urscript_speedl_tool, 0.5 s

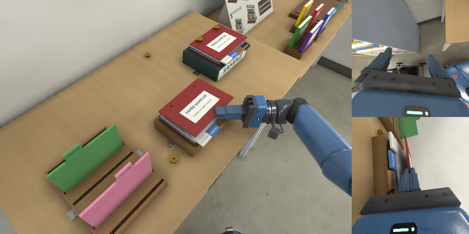R 135 516 397, -100 5 1, -5 -100 4, 3. L -178 370 -220, -64 76 10, 69 51 51, 94. Base. Camera 611, 1 81 59, 100 -2 0

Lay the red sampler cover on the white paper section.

speedl(in_tool([0.001, -0.015, 0.000, 0.00, 0.00, 0.02]), a=5) # right
rq_move(254) # right
speedl(in_tool([0.000, 0.000, 0.000, 0.00, 0.00, 0.00]), a=5) # left
rq_move(0) # left
set_base([0.000, 0.000, 0.000])
